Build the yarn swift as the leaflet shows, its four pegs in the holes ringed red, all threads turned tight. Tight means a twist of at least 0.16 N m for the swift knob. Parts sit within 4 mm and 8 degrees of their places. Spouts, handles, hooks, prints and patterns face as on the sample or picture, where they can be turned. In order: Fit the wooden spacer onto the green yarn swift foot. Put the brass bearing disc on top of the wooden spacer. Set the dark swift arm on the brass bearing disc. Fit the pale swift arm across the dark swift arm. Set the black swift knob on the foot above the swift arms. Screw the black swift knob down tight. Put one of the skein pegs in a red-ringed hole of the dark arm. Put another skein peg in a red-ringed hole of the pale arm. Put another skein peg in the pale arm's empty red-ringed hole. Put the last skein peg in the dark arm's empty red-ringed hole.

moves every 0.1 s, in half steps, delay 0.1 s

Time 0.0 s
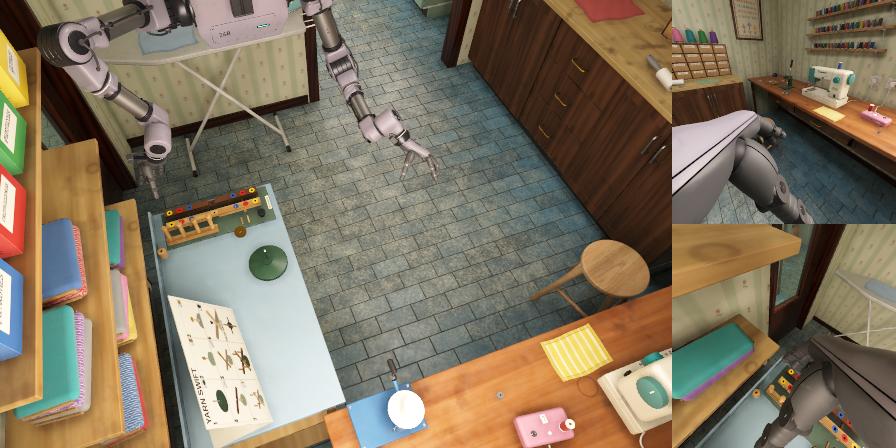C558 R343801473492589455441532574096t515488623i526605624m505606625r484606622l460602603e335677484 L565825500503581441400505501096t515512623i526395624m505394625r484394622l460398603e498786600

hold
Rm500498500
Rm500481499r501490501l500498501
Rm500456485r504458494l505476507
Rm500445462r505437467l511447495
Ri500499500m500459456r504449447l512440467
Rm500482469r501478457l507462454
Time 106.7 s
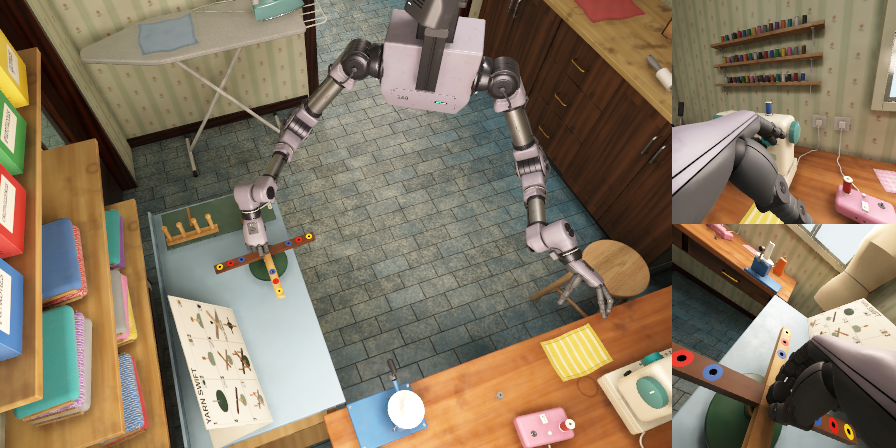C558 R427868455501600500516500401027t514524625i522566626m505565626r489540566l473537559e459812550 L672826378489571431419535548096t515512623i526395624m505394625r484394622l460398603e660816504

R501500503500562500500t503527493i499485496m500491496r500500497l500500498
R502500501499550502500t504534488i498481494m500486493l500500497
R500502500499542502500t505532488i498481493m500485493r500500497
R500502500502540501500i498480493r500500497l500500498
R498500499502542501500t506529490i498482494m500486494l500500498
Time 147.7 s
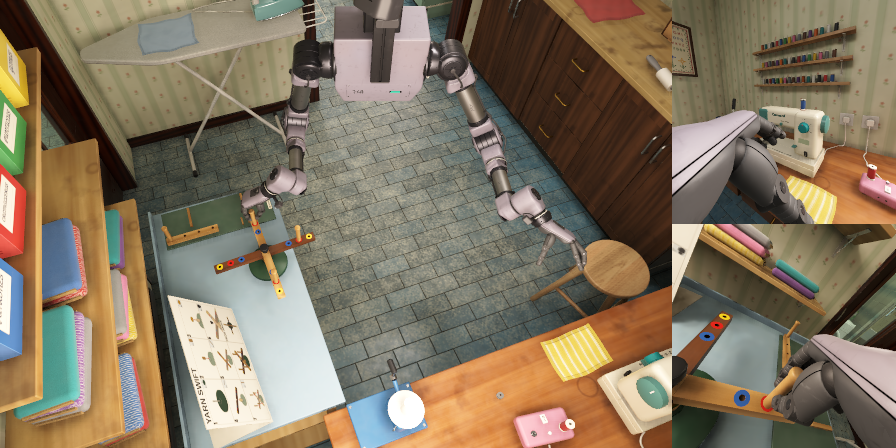C558 R415864486489599491401488493007t515534624i521558626m505553625r488543556l472540551e454827574 L665826413503571430411535531096t515512623i526395624m505394625r484394622l460398603e628816534

R500496500
R500482500t500499500i500501500m500502500
R500466500
R500440500t500496500i500505500m500505500
R494422497t500493500i501508499m500512500r500498504l500498504
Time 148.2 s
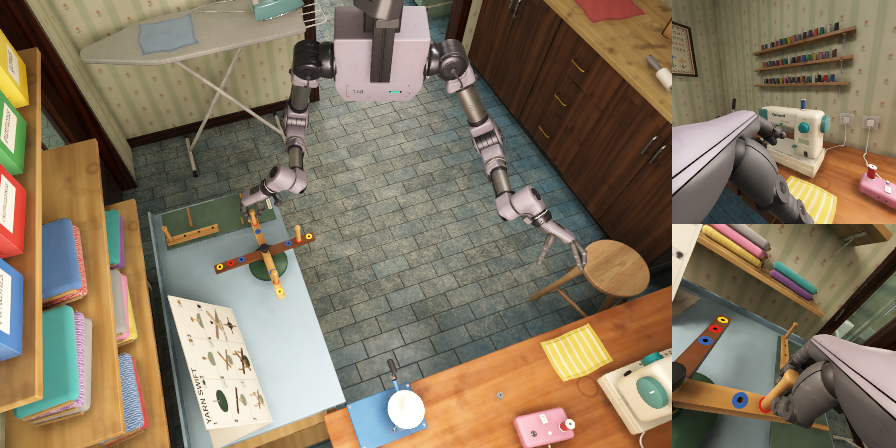C558 R415861486489599492401488494012t515531624i522560626m505555625r488543556l472540551e454827573 L665826413503571430411535531096t515512623i526395624m505394625r484394622l460398603e628816534

R468424482t500490500i501511499m500515500r500499505l501497505
R439440463t500489500i501511499m500515500r500499505l501498506
R416456456t500489500i501511500m500513500r500499505l500499504
R406474461t500491500i501508500m500509500r500499504l500500503
R400494474t500496500r500499504l500500502
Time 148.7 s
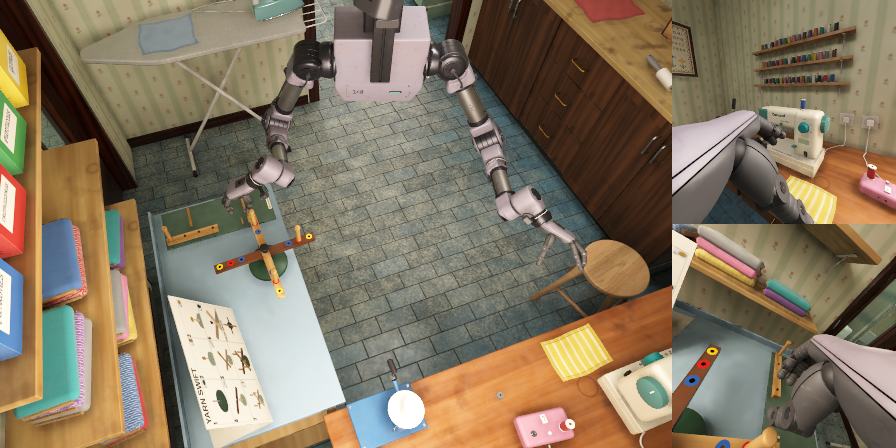C558 R404843480489599491401488494042t515518624i523574625m505574625r488541562l473538557e433821565 L665826413503571430411534531096t515512623i526395624m505394625r484394622l460398603e628816534

R395508488
R398520502500500500500
R399528511
R399534516500500500500
R402534519
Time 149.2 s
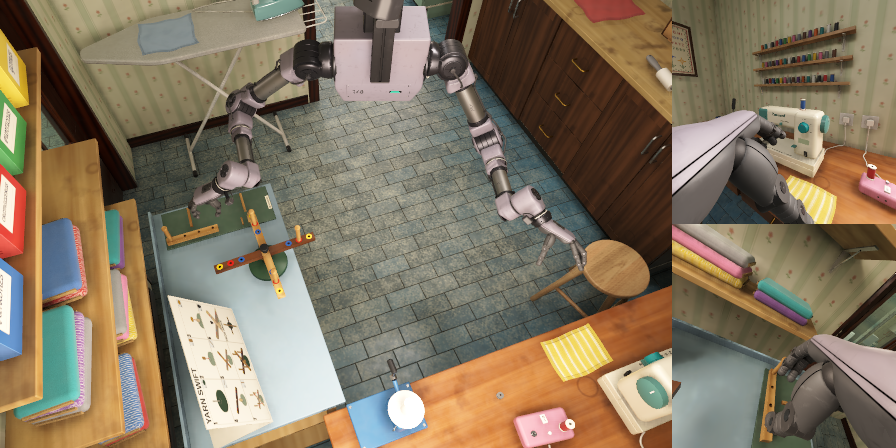C558 R375846477489599492401489494051t514514624i523579625m505579625r489540566l473538559e406798566 L665826413503571430411534531096t515512623i526395624m505394625r484394622l460398603e629816534

R402536519500500500500
R402538519
R400540521
R403538520501500501500
R407540519
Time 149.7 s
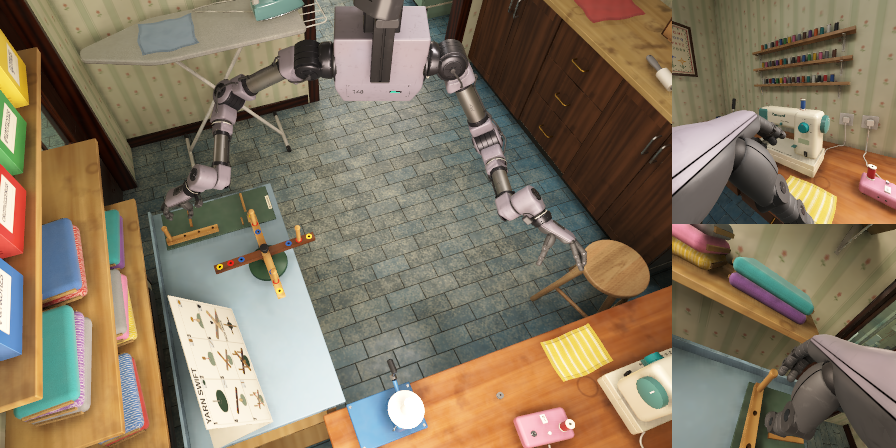C558 R348856482490599493401489494051t514514624i523579625m505579625r489540566l473538559e399789565 L665826413503571430411535531096t515512623i526395624m505394625r484394622l460398603e628816534

R417544517
R450544511
R481542507
R497528503
hold
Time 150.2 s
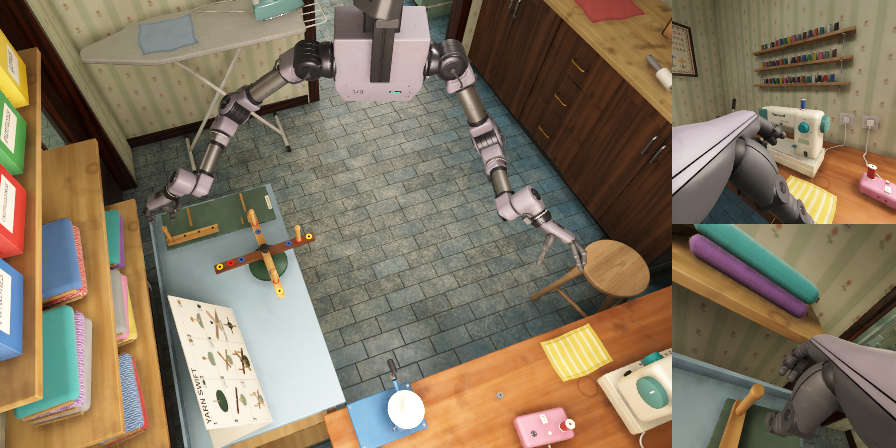C558 R330866486490599493401490494051t514514624i523579625m505579625r489540566l473538559e404797557 L665826413503571430411535531096t515512623i526395624m505394625r484394622l460398603e628816534

hold
hold
hold
hold
hold
R501512493t501504500i500497500m500497500
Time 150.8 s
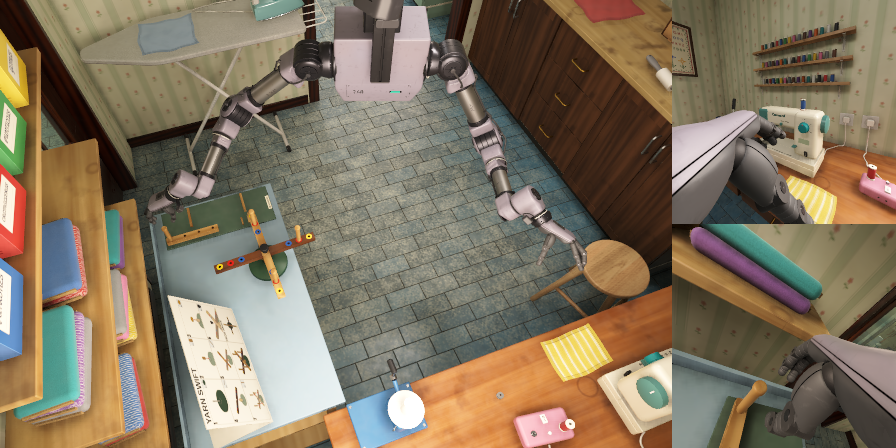C558 R330867486489599493401489494051t514514624i523579625m505579625r489540566l473538559e405798556 L665826413503571430411535531096t515512623i526395624m505394625r484394622l460398603e628816534

R502524489t501506500i500495500m500495500
R503536481
R502544480t500504500i500496500m500496500
R502544480500498497500t500503500i500496500m500496500
R502536483t500503500i500496500m500496500
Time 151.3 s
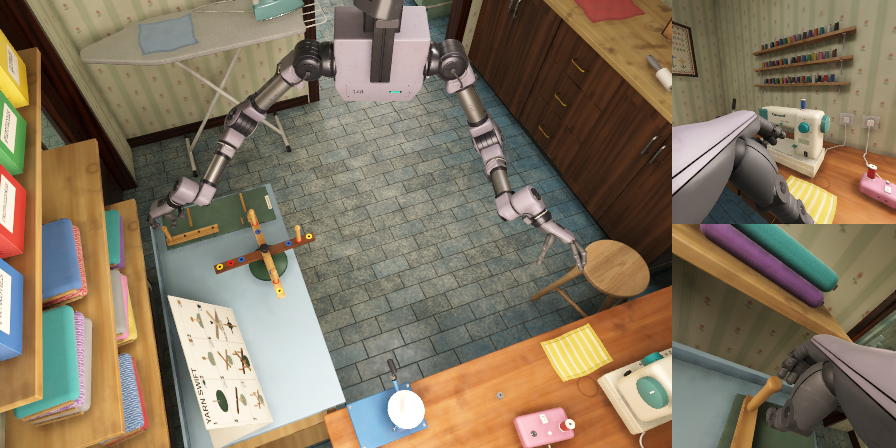C558 R330875483490599493401489494040t515519624i523574625m505574625r489540566l473538559e411804548 L665826413503571430411535531096t515512623i526395624m505394625r484394622l460398603e628816534

R501528487t500503500i500496500m500496500
R502522491t500503500i500496500m500496500
R503512494t500503500i500496500m500496500
Rt500503500i500496500m500496500
Rt500503500i500496500m500496500
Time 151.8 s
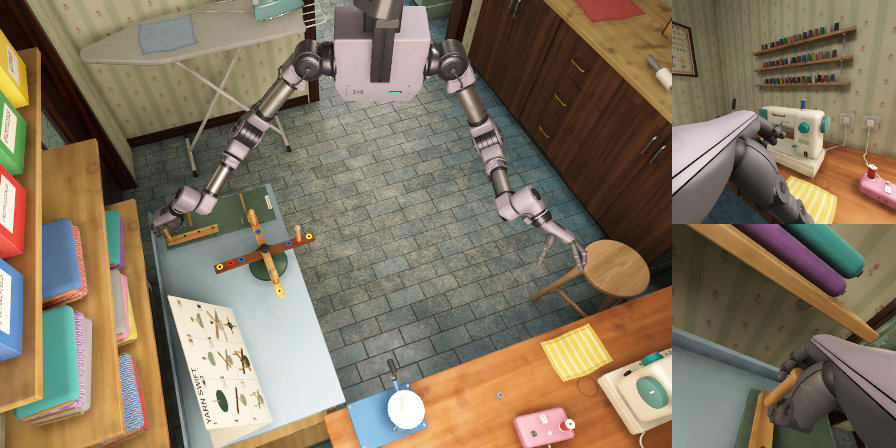C558 R331882480491599493401491493029t515524624i522568625m505568625r489540566l473538559e415807538 L665826413503571430411535531096t515512623i526395624m505394625r484394622l460398603e628816534

Rt500503500i500496500m500496500
Rt500503500i500496500m500496500
Rt500504500i500496500m500496500
Ri500496500m500496500
Rt500504500i500496500m500496500
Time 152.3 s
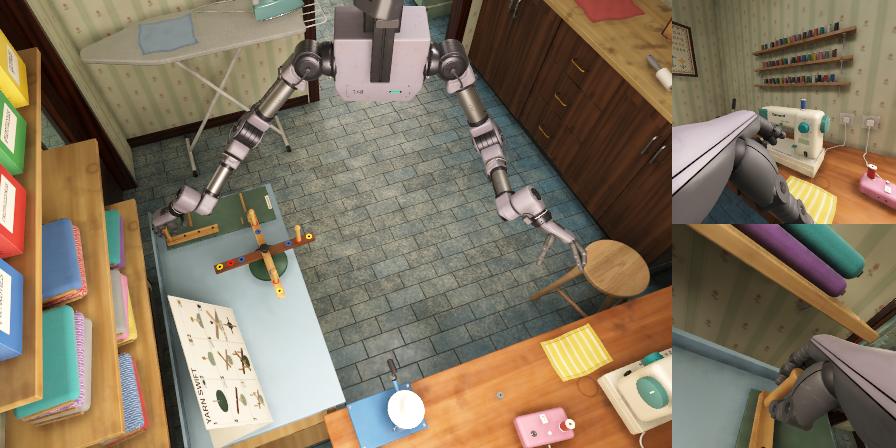C558 R331882480491599493401490493019t515528624i522562625m505562625r489540566l473538559e415807538 L665826413503571430411535531096t515512623i526395624m505394625r484394622l460398603e628816534

Rt499504500i500496500m500496500
Rt499504500i500496500m500495500
Rt500499500i500495500m500495500
R500502500t501506499i500498499m500498499
Rt502519494i499493497m500494496r500500498l500500498
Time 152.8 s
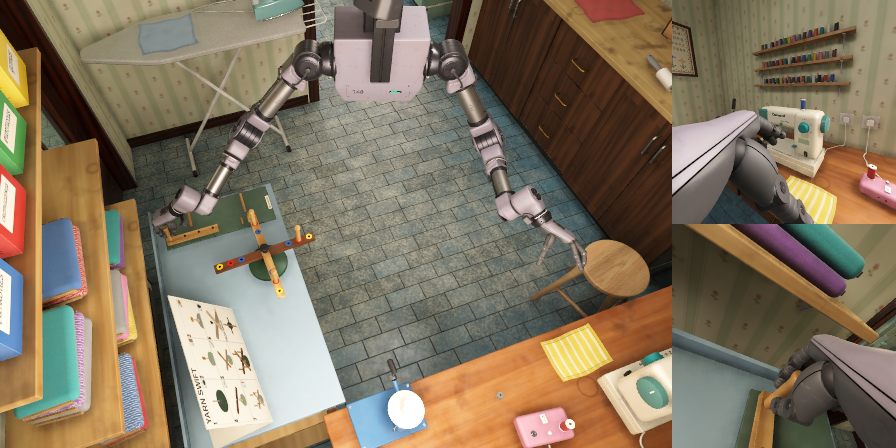C558 R331881479491599493401490493011t515531625i521557626m505556626r489540566l473538559e415807538 L665826413503571430411535531096t515512623i526395624m505394625r484394622l460398603e628816534

Rt503530488i499489495m500490494r500500497
R500498500t503530487i499486494m500487493l500500497
R499482501i499484493m500485492r500500497
R503466497r500500497l500500498
R526456486l500500498
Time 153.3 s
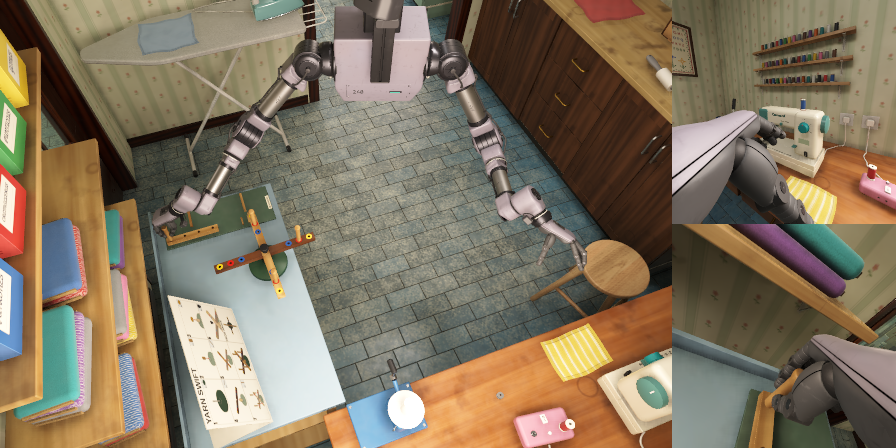C558 R331880480491599493401490493007t515535624i521557625m505556625r489541563l473538556e415807540 L665826413503571430411535531096t515512623i526395624m505394625r484394622l460398603e628816534

R552452472r500500497l500500498
R576460461500500500500
R587466452r500501497l500501498
R591470450
R591470450
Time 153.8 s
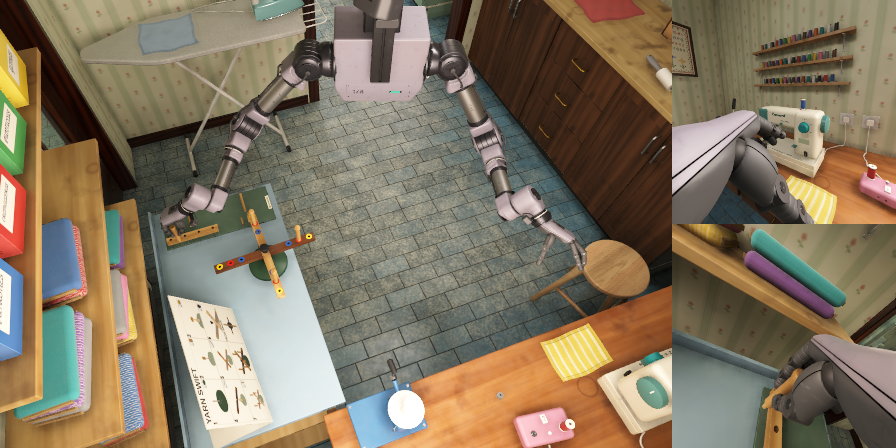C558 R346869472490599493401489493007t515535624i521556625m505556625r488541558l473538554e414808548 L665826414503571430411535531096t515512623i526395624m505394625r484394622l460398603e628816534

R590470452r500501498l500501498
R588470450
R591470450
R590470452
R590472452
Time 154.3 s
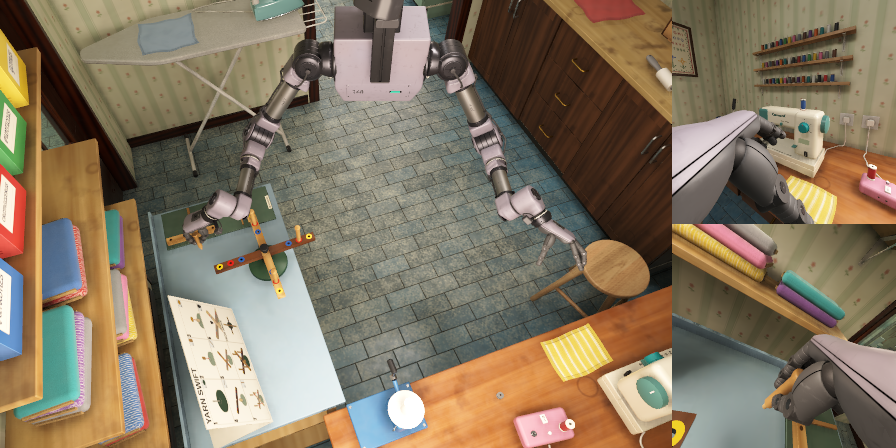C558 R371861458490599493401490493007t515535624i521556625m505556625r488542556l472539551e425816542 L665826413503571430411535531096t515512623i526395624m505394625r484394622l460398603e628816534

R587472452
R587476452
R579486458
R551506473
R521524489
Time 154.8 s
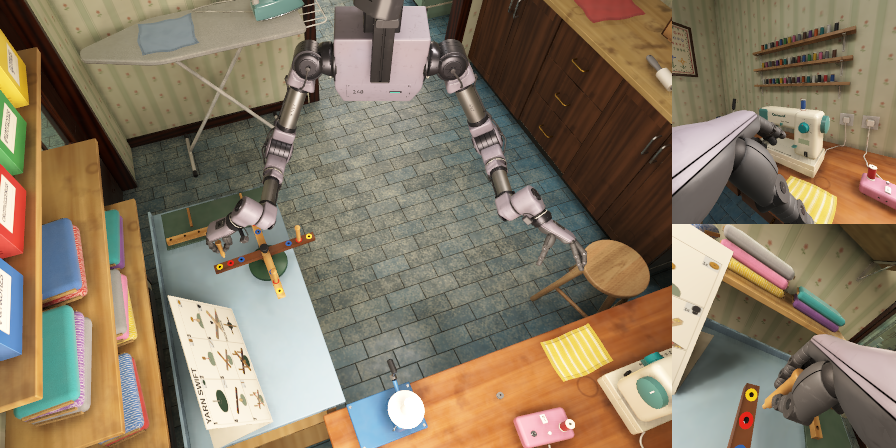C558 R394854446490599493401490493007t515535624i521556625m505556625r488542556l472539551e443822530 L665826413503571430411535531096t515512623i526395624m505394625r484394622l460398603e628816534

R504520498
R501508499
hold
hold
hold
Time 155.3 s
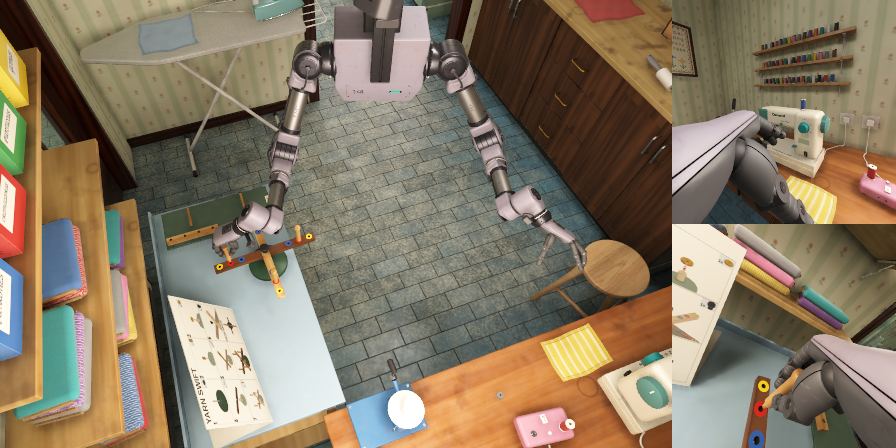C558 R397857444490599493401490493007t515535624i521556625m505556625r488542556l472539551e446822528 L665826413503571430411535531096t515512623i526395624m505394625r484394622l460398603e628816534

hold
R499504499
R499508499
R499510499503500500500
R499510499
R500508497
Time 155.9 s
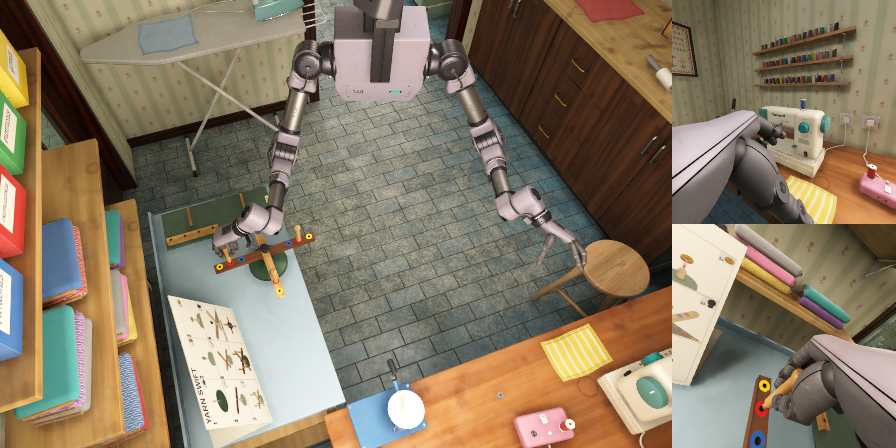C558 R397859444491599494401490493007t515535624i521556625m505556625r488542556l472539551e446822528 L665826413503571430411535531096t515512623i526395624m505394625r484394622l460398603e628816534

R500510500
R500510500
R500510500
R500508500
R500510500
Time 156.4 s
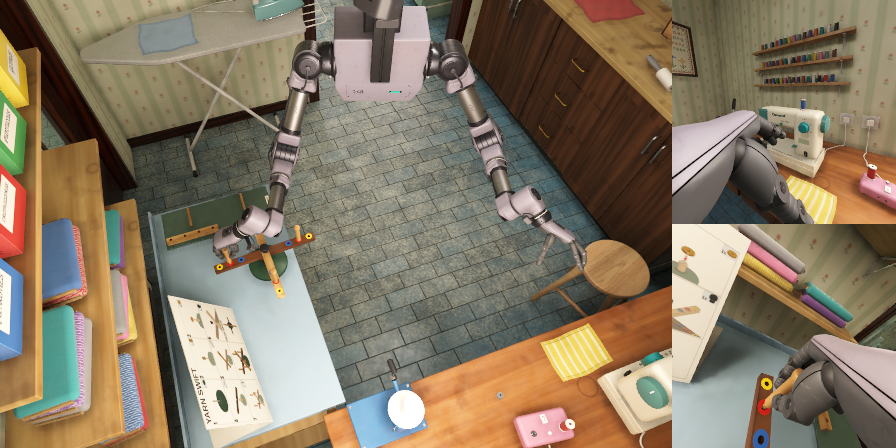C558 R397861444491599495401490493007t515535624i521556625m505556625r488542556l472539551e447822527 L665826413503571430411535531096t515512623i526395624m505394625r484394622l460398603e628816534

R500512500
R500512500
R500512500
R501514501
R501514501
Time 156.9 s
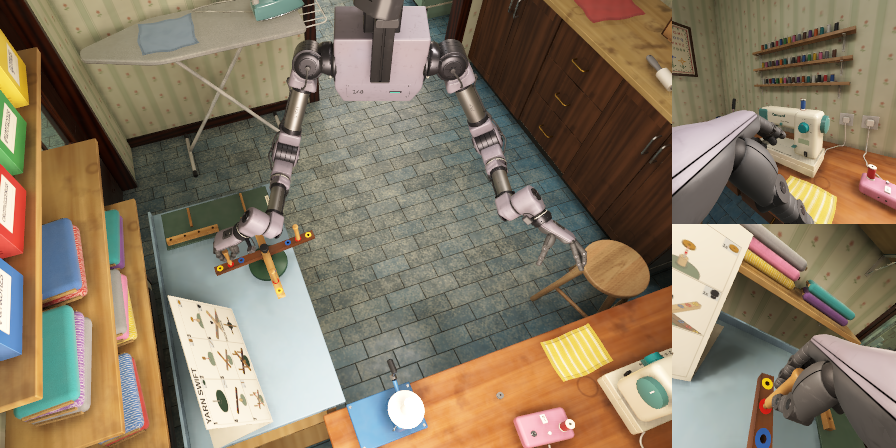C558 R397864443490599494401490493007t515535624i521556625m505556625r488542556l472539551e448822527 L665826413503571430411535531096t515512623i526395624m505394625r484394622l460398603e628816534

R500516503
R500516503
R501516501
R501516501
R501516501
